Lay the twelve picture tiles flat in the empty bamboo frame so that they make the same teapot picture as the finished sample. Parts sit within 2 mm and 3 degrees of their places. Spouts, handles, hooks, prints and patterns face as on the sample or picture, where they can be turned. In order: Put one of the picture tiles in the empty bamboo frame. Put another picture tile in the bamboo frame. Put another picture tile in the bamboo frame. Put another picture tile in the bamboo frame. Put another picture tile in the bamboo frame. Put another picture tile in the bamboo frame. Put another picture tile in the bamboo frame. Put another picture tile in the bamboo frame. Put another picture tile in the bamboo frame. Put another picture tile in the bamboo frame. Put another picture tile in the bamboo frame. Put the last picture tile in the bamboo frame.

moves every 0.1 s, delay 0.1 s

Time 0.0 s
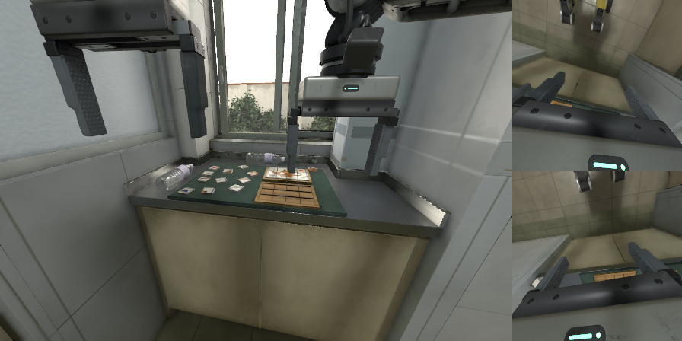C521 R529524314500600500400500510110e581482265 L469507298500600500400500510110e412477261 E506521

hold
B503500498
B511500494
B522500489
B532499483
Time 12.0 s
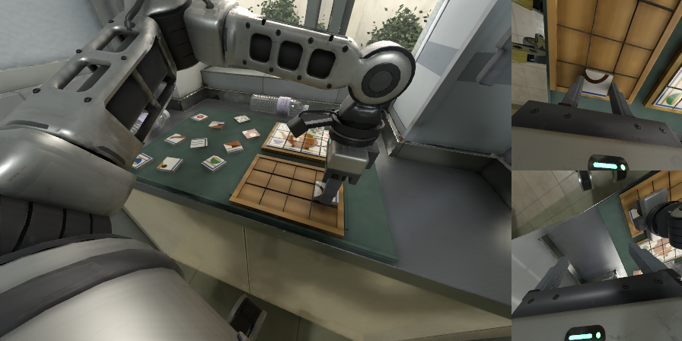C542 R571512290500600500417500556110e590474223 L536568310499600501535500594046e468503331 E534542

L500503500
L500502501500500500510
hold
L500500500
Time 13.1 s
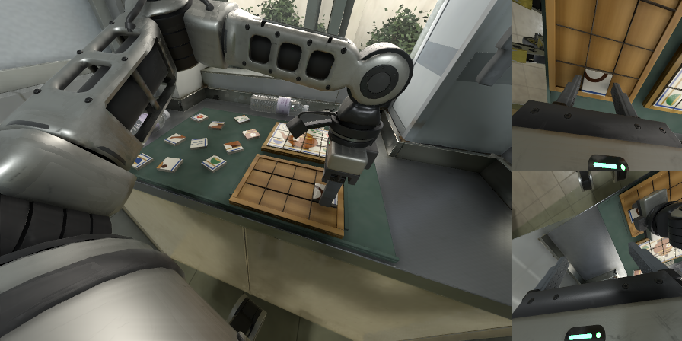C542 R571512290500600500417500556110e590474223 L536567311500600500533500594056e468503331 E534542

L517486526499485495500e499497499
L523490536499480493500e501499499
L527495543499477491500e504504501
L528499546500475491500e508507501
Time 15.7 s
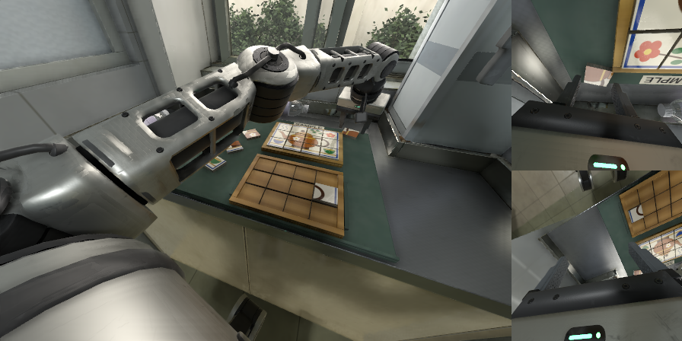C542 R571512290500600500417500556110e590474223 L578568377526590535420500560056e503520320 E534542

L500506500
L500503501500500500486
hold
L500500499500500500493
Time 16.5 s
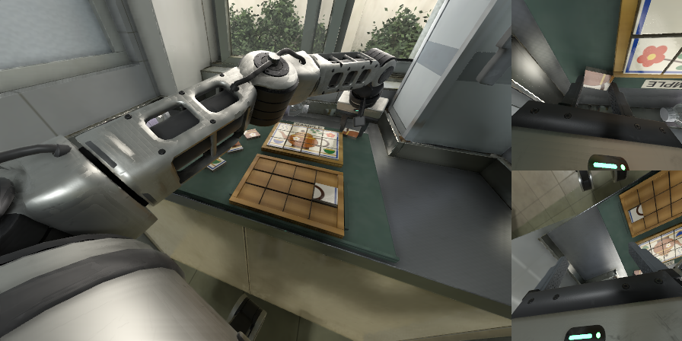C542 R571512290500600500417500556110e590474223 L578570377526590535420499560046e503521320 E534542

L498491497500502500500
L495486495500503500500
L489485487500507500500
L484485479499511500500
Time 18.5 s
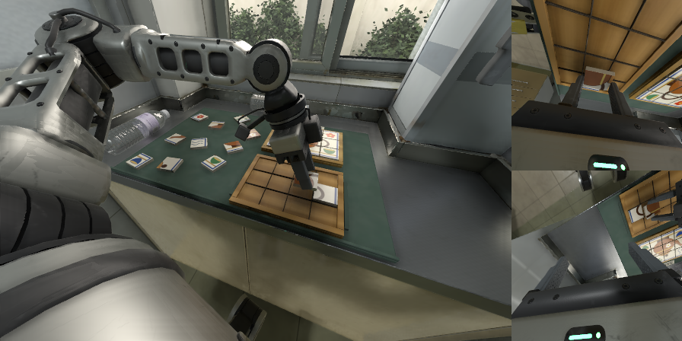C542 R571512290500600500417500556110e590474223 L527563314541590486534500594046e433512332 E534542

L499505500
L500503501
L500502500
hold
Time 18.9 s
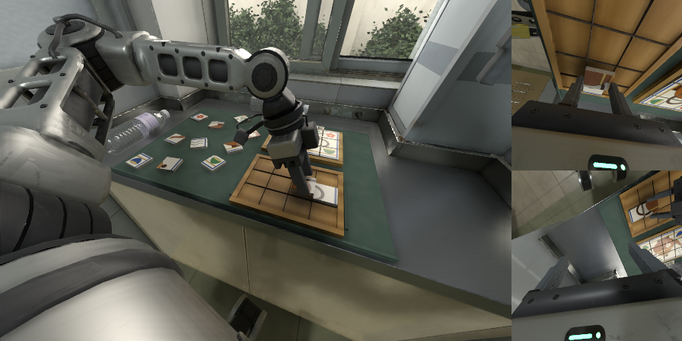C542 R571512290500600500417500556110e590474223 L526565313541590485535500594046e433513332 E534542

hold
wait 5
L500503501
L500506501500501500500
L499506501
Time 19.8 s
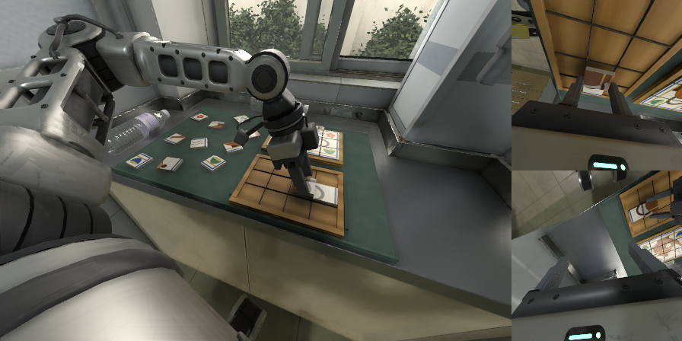C542 R571512290500600500417500556110e590474223 L526566313541590485535500594046e433513332 E534542

L499505500
L500503500
L500502500500500500510
hold
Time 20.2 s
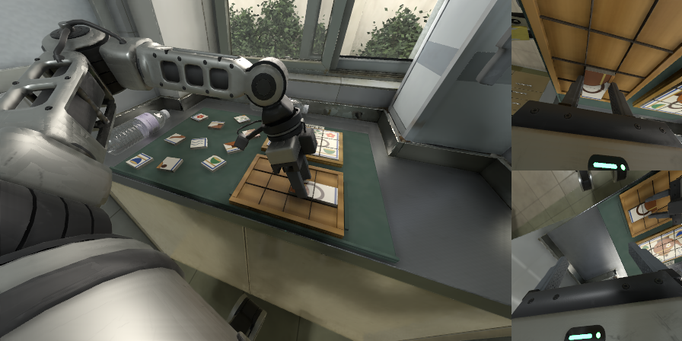C542 R571512290500600500417500556110e590474223 L526568313540590485535500594046e433514332 E534542

hold
hold
hold
L500498500
L500496500
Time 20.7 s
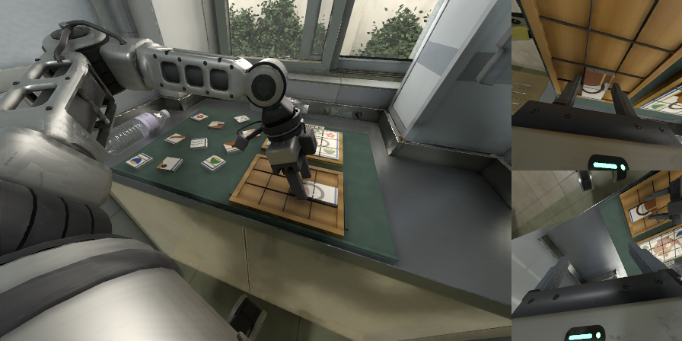C542 R571512290500600500417500556110e590474223 L526568313540590485535500594056e433514332 E534542

L499493503
L497490507501501501500
L493488516501504502500
L488488526501506503500
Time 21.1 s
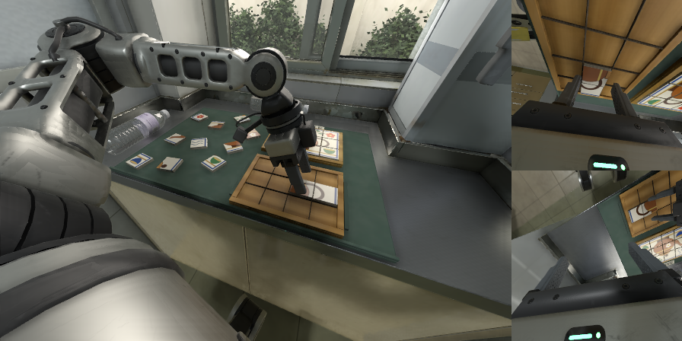C542 R571512290500600500417500556110e590474223 L525564317539591485538500593056e431513332 E534542

L484492537502508505500
L481496544503509506500e498499499
L480499546503510506500
L479499546504510506500
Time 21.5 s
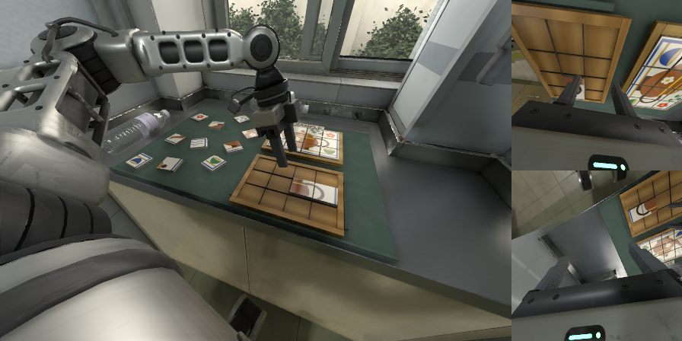C542 R571512290500600500417500556110e590474223 L516561335529594483550500587056e430514331 E534542

L479500547504510506500
L479500547505510506500
L480501547505511506500e511498503
L480501547505511506500e513496503
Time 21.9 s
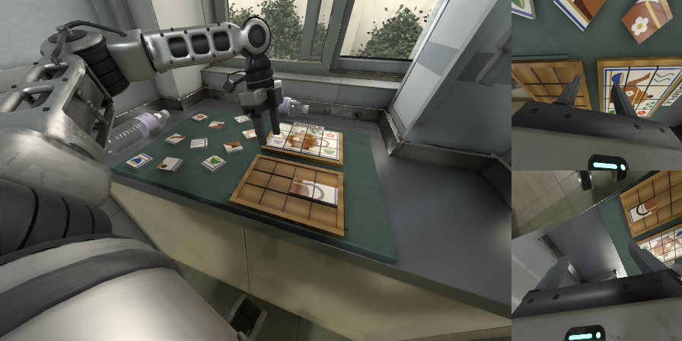C542 R571512290500600500417500556110e590474223 L507561356518597485563500578056e433514332 E534542

L479500547505510505500e513497503
L479500547506510505500
L480501547506510505500
L480501547506510505500
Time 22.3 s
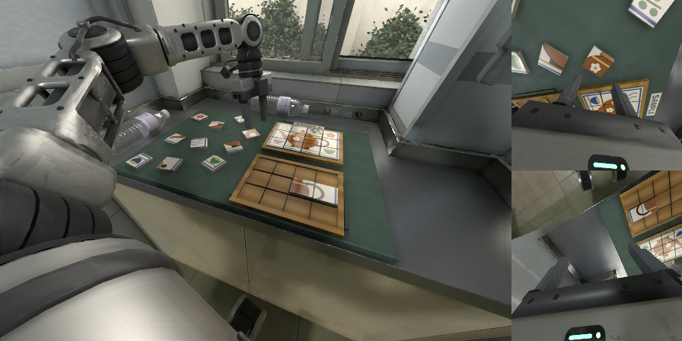C542 R571512290500600500417500556110e590474223 L498561377509599490574500567056e440514334 E534542

L479503548506510505500
L480506546506510505500
L483509540506509504500
L487511532505507503500
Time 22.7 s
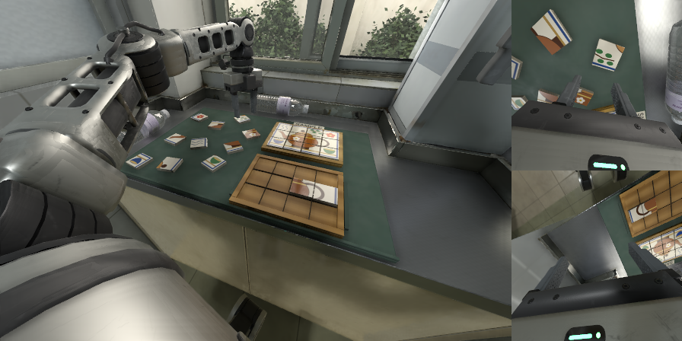C542 R571512290500600500417500556110e590474223 L489564396502600496583501555056e451516336 E534542

L492512521504504502500
L497511511503502501500
L499507505
L500504502
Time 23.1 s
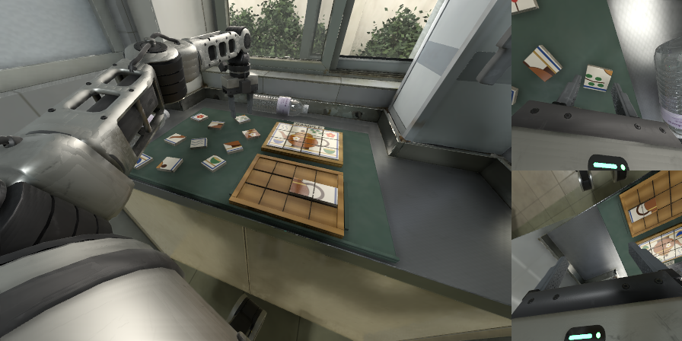C542 R571512290500600500417500556110e590474223 L486568402500600500586500552056e456519337 E534542

hold
hold
hold
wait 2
L500505500
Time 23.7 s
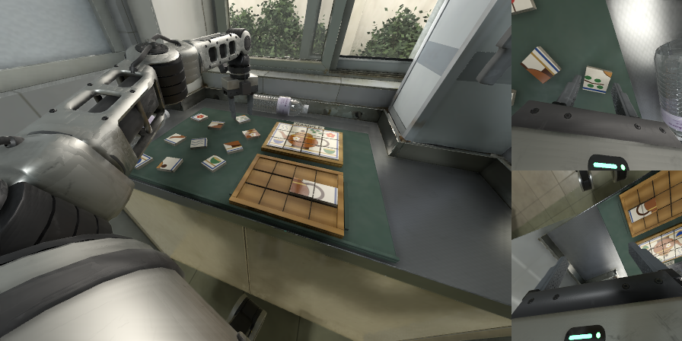C542 R571512290500600500417500556110e590474223 L487568402500600500585500552056e456519337 E534542

L500509501
L500507501
L500503500500500500486
hold
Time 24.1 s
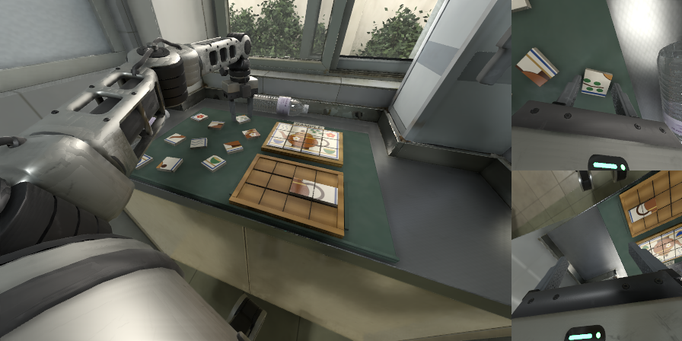C542 R571512290500600500417500556110e590474223 L487571402500600500585500552056e456521337 E534542

hold
hold
hold
hold
L500500500500500500493
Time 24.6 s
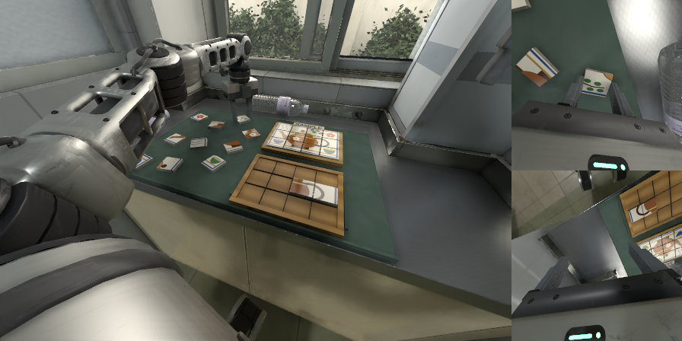C542 R571512290500600500417500556110e590474223 L487571402500600500585500552046e456521337 E534542

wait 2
L500498500500500500504
L500495500
L502489497500498500500
L505484493500494500500e496488498
L510482482500485500500e485483497
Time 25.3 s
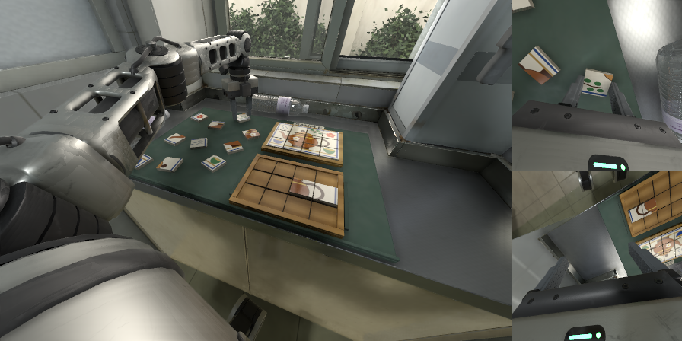C542 R571512290500600500417500556110e590474223 L487568401500600500584500554046e455518337 E534542

L516483470500475500500
L521488461500467499500
L524493456499463499500
L526497452499461500500
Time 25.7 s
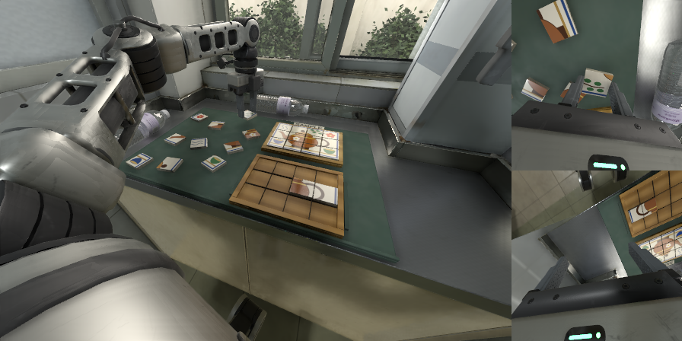C542 R571512290500600500417500556110e590474223 L495562388500600501556499583046e444513335 E534542

L528499450499458500500e492490496
L529500448500456499500e497488496
L529500447500455499500e502489497
L530500447499455500500e508488497
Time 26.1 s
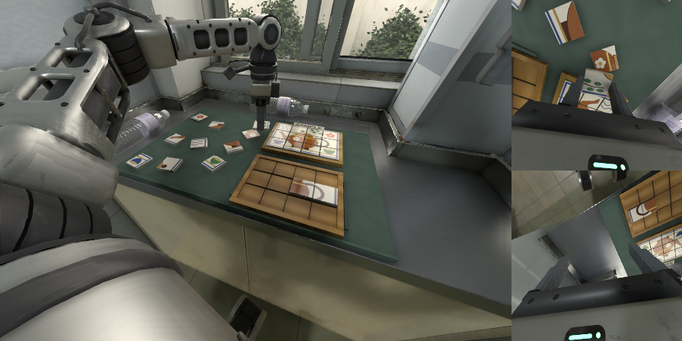C542 R571512290500600500417500556110e590474223 L507561365500600501495499600046e442508333 E534542

L530499446499455500500
L530500446499455500500
L530500447500455499500
L527501452500459499500e523484495
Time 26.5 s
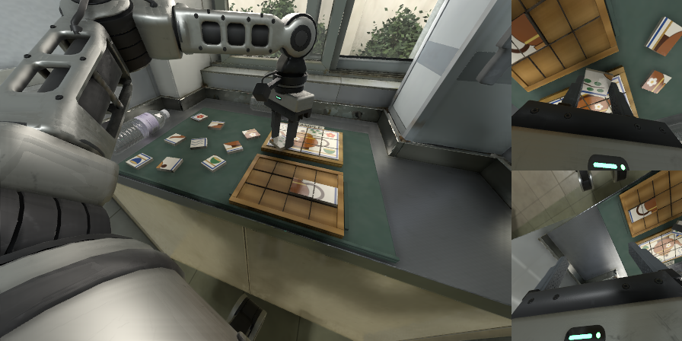C542 R571512290500600500417500556110e590474223 L520561342499600501433499574046e450502332 E534542

L522502460499465500500e522485494
L515505472499475500500e517491496
L509507485500487499500
L504507494500495499500
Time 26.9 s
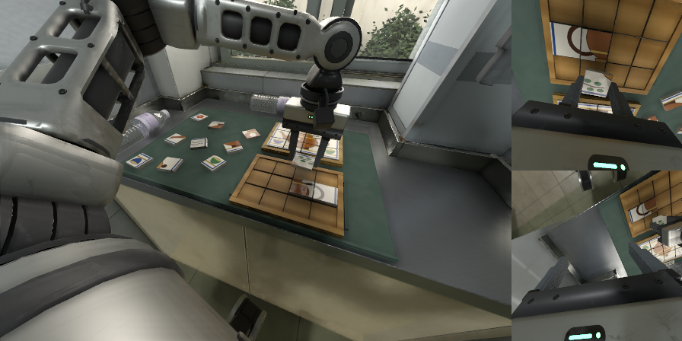C542 R571512290500600500417500556110e590474223 L528563326500600500407499537046e457498330 E534542

L501507498
L500505500
L500503501
L500501501500499500500
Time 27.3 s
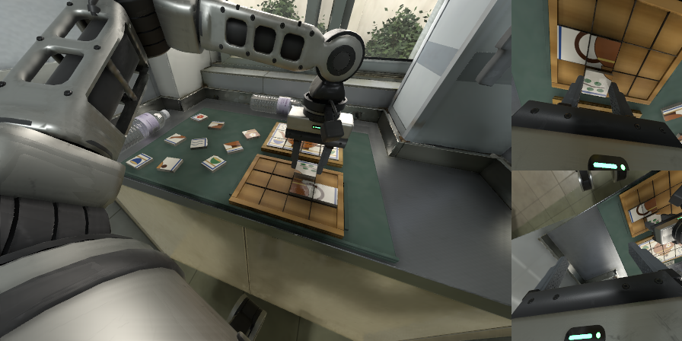C542 R571512290500600500417500556110e590474223 L529566325500600500406500535046e458499330 E534542

hold
L500500500
hold
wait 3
L500503499500501500500
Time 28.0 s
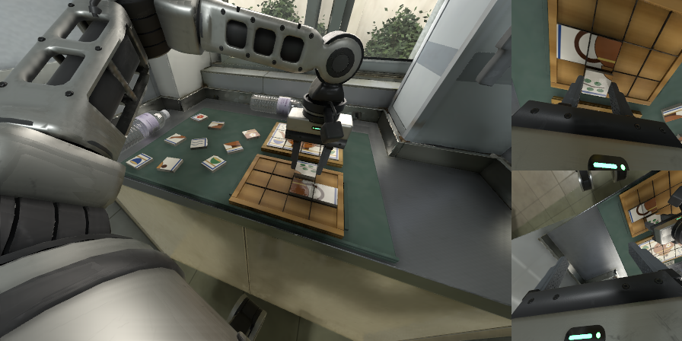C542 R571512290500600500417500556110e590474223 L529566326500600500406500534046e458499330 E534542

L501506498
L501506499
L500505500
L500503500
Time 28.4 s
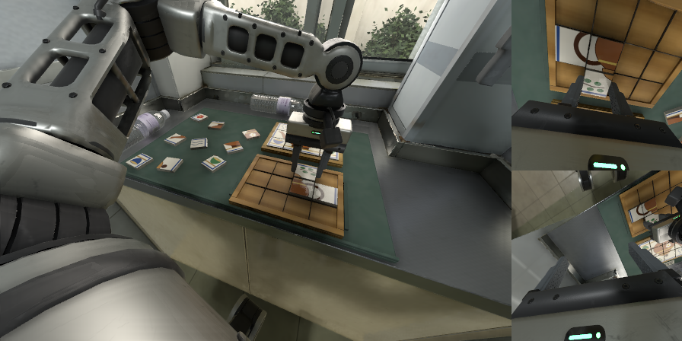C542 R571512290500600500417500556110e590474223 L529569325500600500406500535046e458500331 E534542

L500502500500500500510
hold
hold
hold
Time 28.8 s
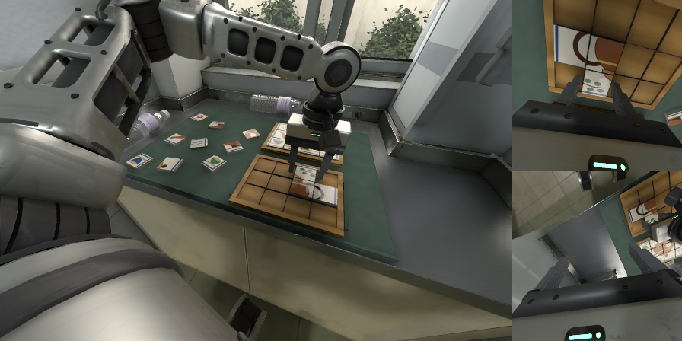C542 R571512290500600500417500556110e590474223 L529569325500600500406500535056e459500331 E534542

hold
L500498500
L500496500
L498492502500501500500
L494488506
L484486515500501500500
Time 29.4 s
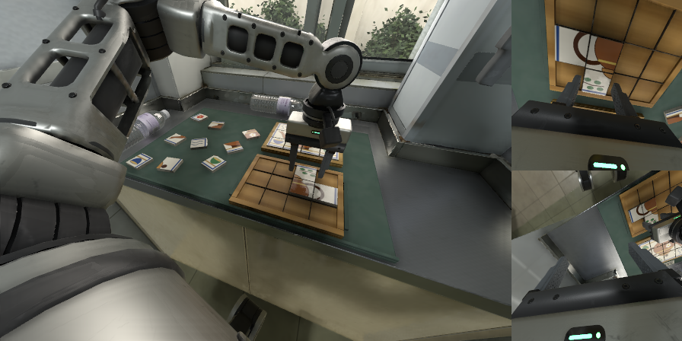C542 R571512290500600500417500556110e590474223 L528567326500600500407500536056e457499331 E534542

L474487524500502500500e473500499
L465491533500503500500e465504499
L460495539500504500500e462509499
L457498542500504500500e463512498
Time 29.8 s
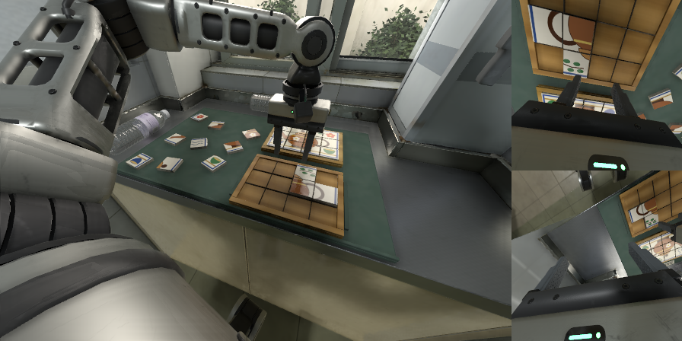C542 R571512290500600500417500556110e590474223 L516562338500600500408500539056e442501330 E534542

L456500543500504501500e466514497
L456500543500504501500e471513496
L456501543500504501500e475512495
L456500543500504500500e479510495
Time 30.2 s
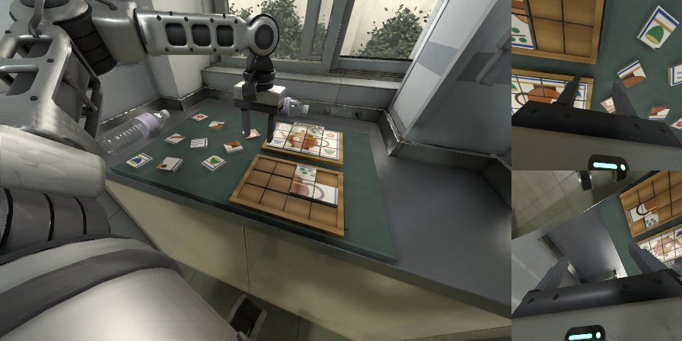C542 R571512290500600500417500556110e590474223 L496561357500600500411500545056e429507329 E534542

L456500543501504500500
L456500543501504500500
L456500542500504501500
L457500542500504501500
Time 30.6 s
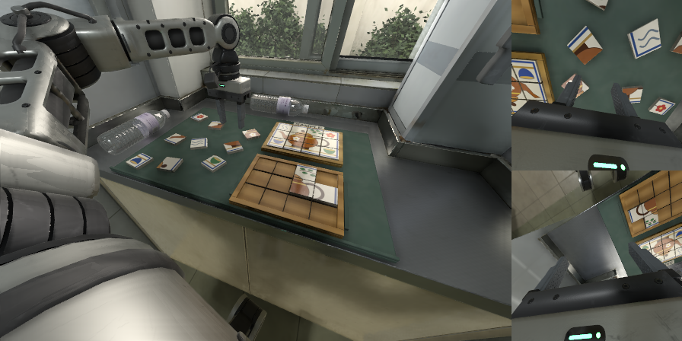C542 R571512290500600500417500556110e590474223 L476561376501600500413501550056e423512328 E534542

L457501543501504501500e505502503
L457503543501504500500e511501506
L459505542501504500500e518504509
L464509537501503501500e524507511
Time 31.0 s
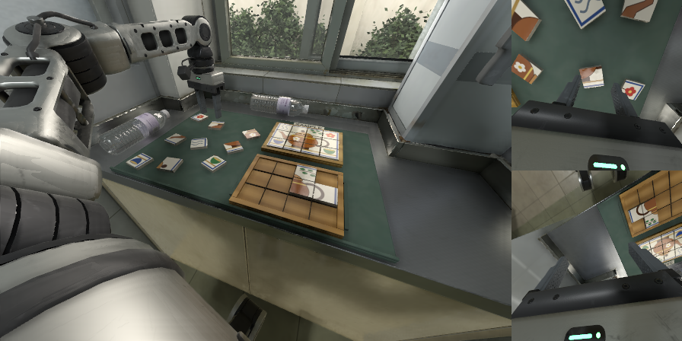C542 R571512290500600500417500556110e590474223 L457562394501600499416501555056e427513330 E534542

L472511530501503501500
L483511519
L493510510501501500500
L499506504
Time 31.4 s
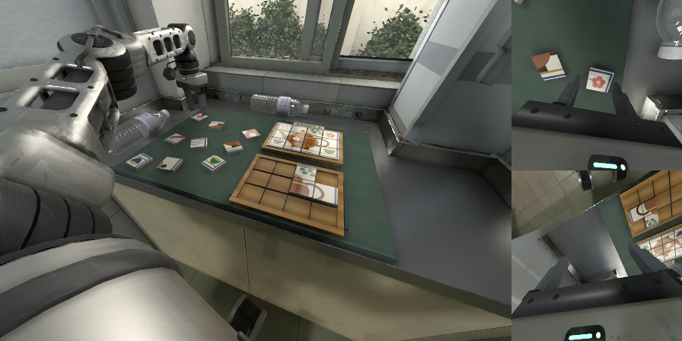C542 R571512290500600500417500556110e590474223 L446567405500600500418500558056e436517334 E534542

L501503502
hold
hold
hold
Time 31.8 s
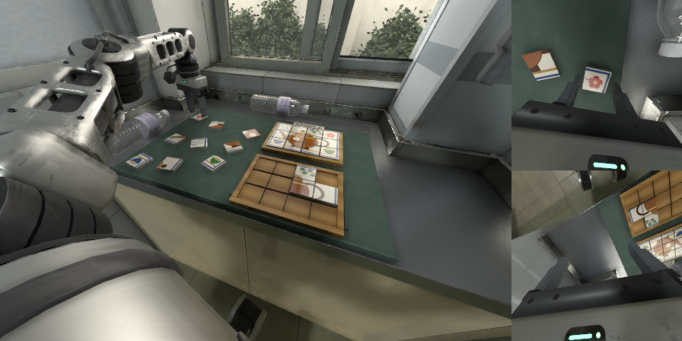C542 R571512290500600500417500556110e590474223 L446568406500600500419500558056e436518334 E534542

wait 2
L500505499
L500509498
L500507498
L500503499500500500485
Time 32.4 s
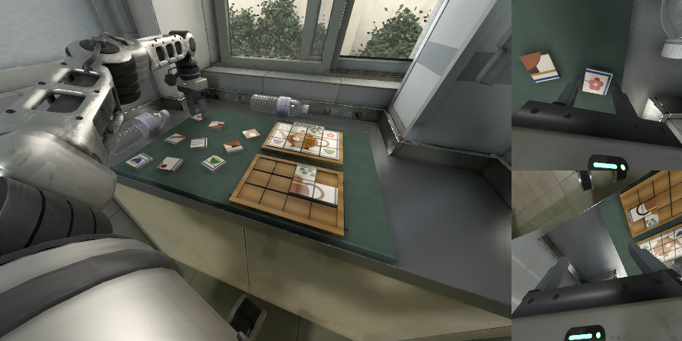C542 R571512290500600500417500556110e590474223 L446571405500600500418500558056e434519334 E534542

L500501500
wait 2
L500500500500500500493
L500499500500500500504
L500496500
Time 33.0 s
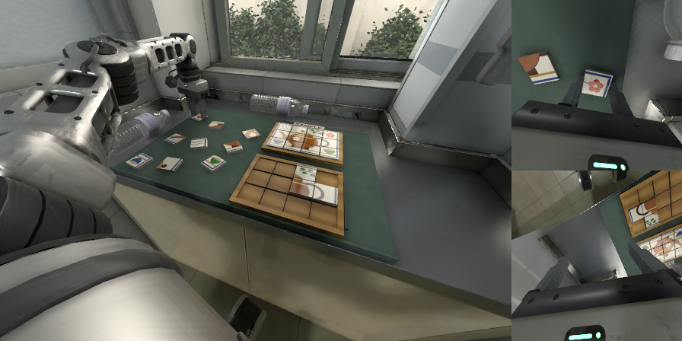C542 R571512290500600500417500556110e590474223 L446571405500600500418500558046e434519334 E534542

L502489498500502500500
L506484495500506500500
L516483486500514500500
L526484477499522500500
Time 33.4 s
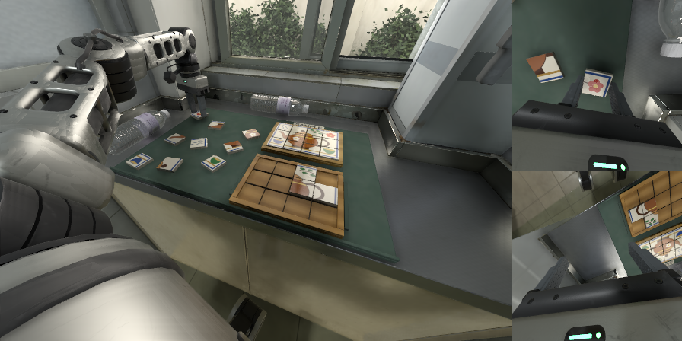C542 R571512290500600500417500556110e590474223 L448566403500600500423500563046e431516332 E534542

L535487469500530500500e480490490
L542493463500536500500e483492491
L544498460499539500500e489495493
L545500460499540500500
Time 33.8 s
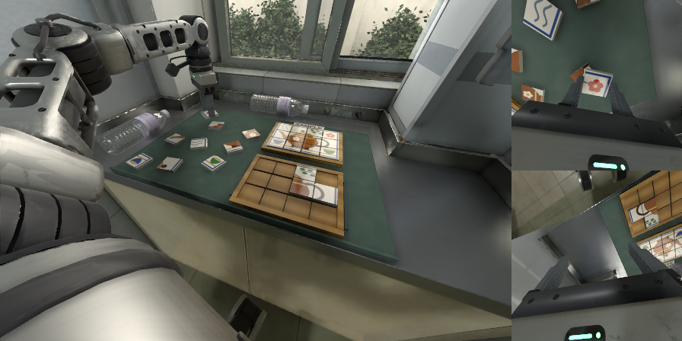C542 R571512290500600500417500556110e590474223 L464561389499600501461499592046e424512329 E534542

L546500459499539499500
L546500459499539499500
L546500460499540500500e512493503
L546500460499540500500e517490504
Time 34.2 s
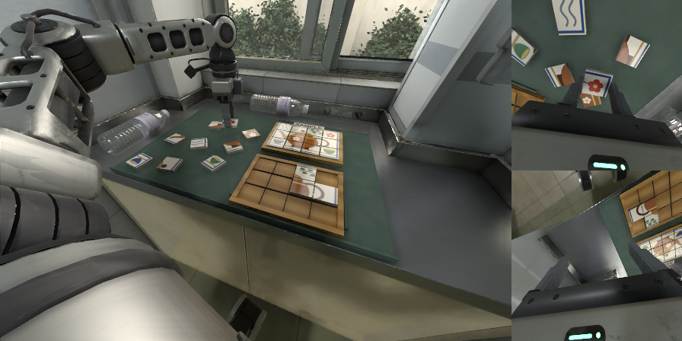C542 R571512290500600500417500556110e590474223 L484561371500600500521500598046e427511329 E534542

L545500460500539500500
L545501460500539500500
L545501460499539500500
L545500460499539499500e532492505
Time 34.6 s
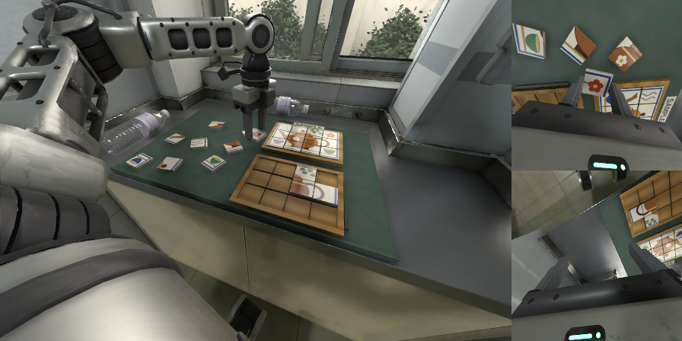C542 R571512290500600500417500556110e590474223 L504561353499600501573500568046e437508332 E534542

L545500460499539499500e535492504
L545499460500539500500e539494503
L545500461500538500500e541496501
L543500462500537499500e542497499
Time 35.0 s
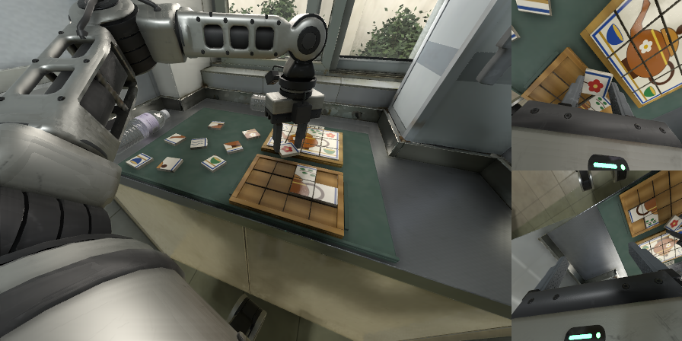C542 R571512290500600500417500556110e590474223 L524561336499600500599501514046e455505333 E534542

L537501467499533499500e536500498
L529504473500526500500e531501497
L519506483500516500500e520503498
L510507492500508499500e510503499
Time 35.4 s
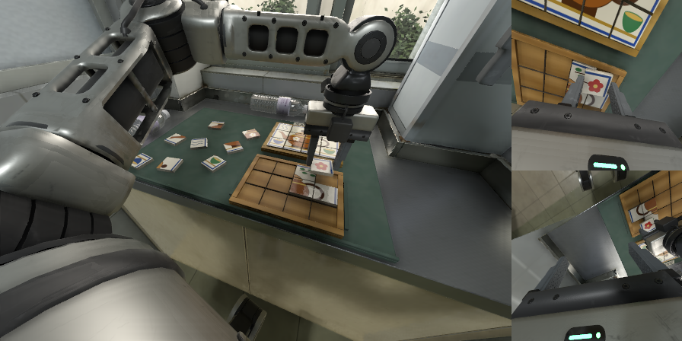C542 R571512290500600500417500556110e590474223 L539563322499600500595501469046e469506332 E534542

R500500500 L503507498
L500506500500501500500
L499504500
L500503500
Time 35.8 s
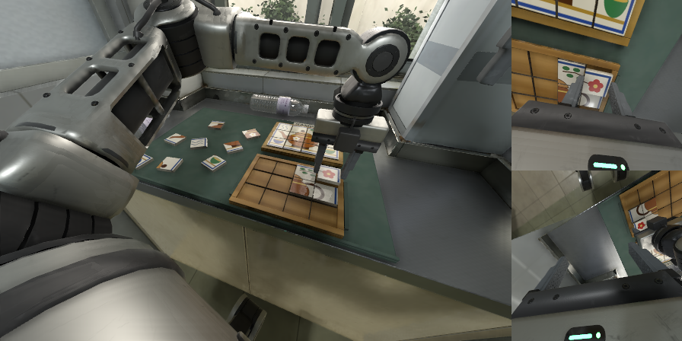C542 R571512290500600500417500556110e590474223 L541565321500600500594500465046e469506332 E534542

hold
hold
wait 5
L500502501
L501505502
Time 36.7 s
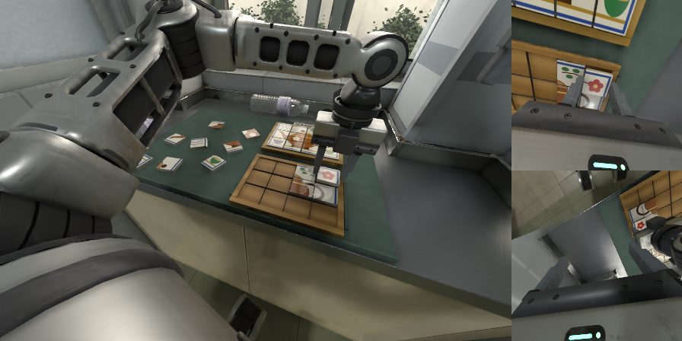C542 R571512290500600500417500556110e590474223 L541566321500600500594500465046e470507332 E534542

L501505502
L500503500
hold
L500501500500500500510
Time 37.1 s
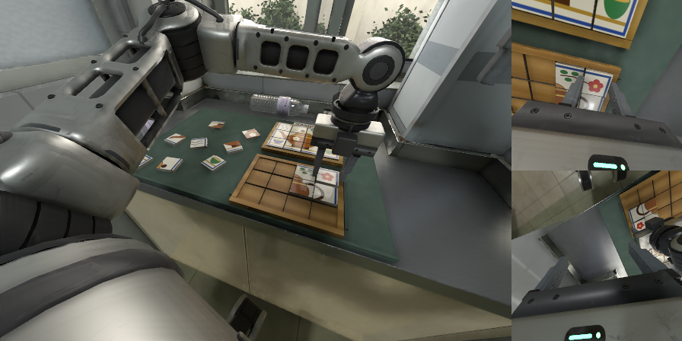C542 R571512290500600500417500556110e590474223 L541568321500600500594500465046e470508332 E534542

hold
hold
hold
L500499500
L500498500
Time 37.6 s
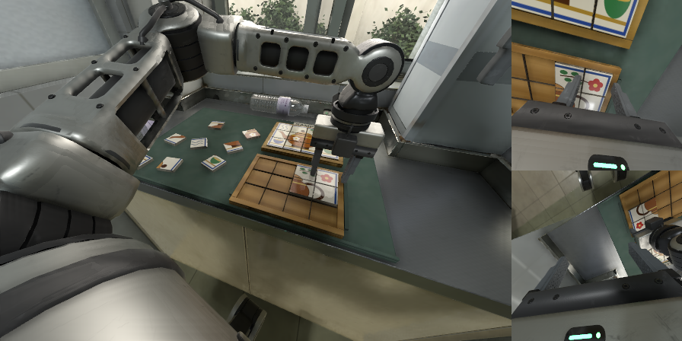C542 R571512290500600500417500556110e590474223 L541568321500600500594500465056e470508333 E534542

L500497500
L498493502
L494489505500499500500
L486488513
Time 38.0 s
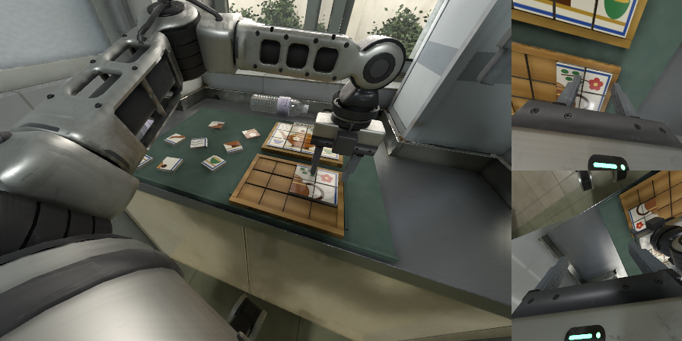C542 R571512290500600500417500556110e590474223 L540566322500600500594500465056e468507332 E534542

L477489521500499500500
L468492529500498500500e467499503
L463496534500497500500e462501502
L461498535500497500500e461505501
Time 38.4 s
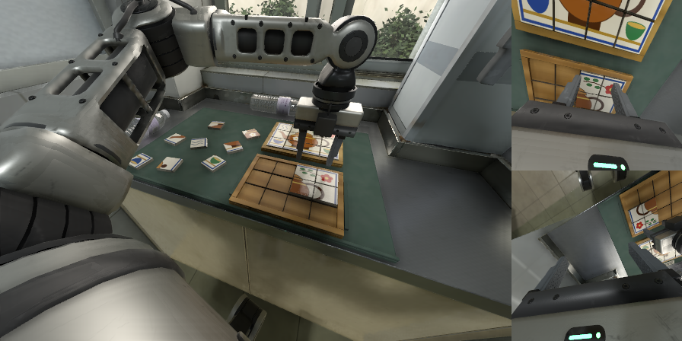C542 R571512290500600500417500556110e590474223 L529561333500600500595500468056e454507334 E534542

L459500536500498501500e463508500
L459500537500498501500e466508498
L460500536500497500500e469509497
L460500536500497500500e472508496
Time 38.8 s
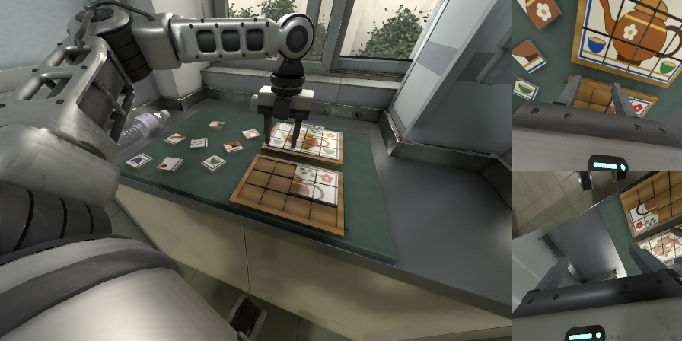C542 R571512290500600500417500556110e590474223 L511561349500600500596500471056e439510333 E534542

L460500536500497500500e475507495
L460500537e478507495
L460500537501498500500e481507495
L460500536500497501500e486506496
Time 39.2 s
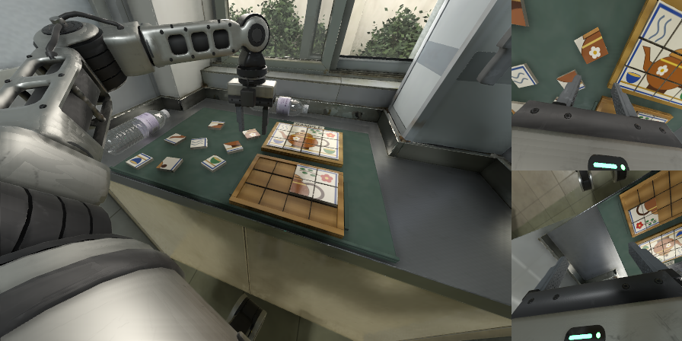C542 R571512290500600500417500556110e590474223 L493561365501600500597499475056e428514331 E534542

L460501536500497501500e490505497
L461503536501497500500e492505498
L461505535501497500500e495504499
L466509530
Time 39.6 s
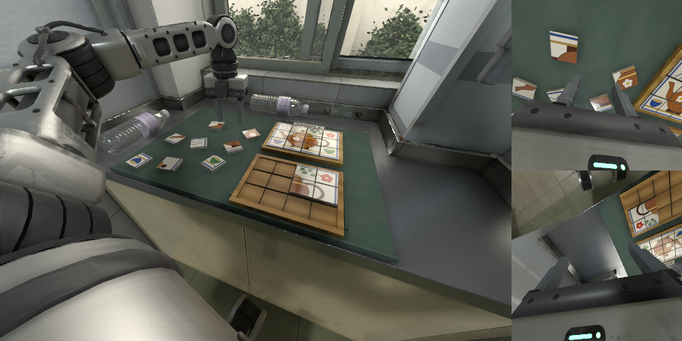C542 R571512290500600500417500556110e590474223 L475562381500600500598500479056e425516330 E534542

L474511525500498500500
L484511516
L492510508
L497507502
